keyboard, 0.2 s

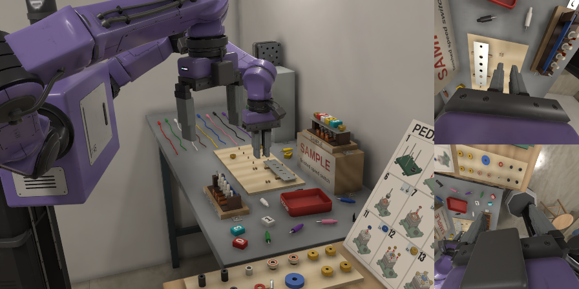R -21 232 722, 1 100 0, -77 0 -64, 94. L 96 442 1110, 0 100 -1, -96 0 -29, 17. Base. Camera 545, -2 35 94, 100 6 0

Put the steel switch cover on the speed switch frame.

L> d29 f12 w34
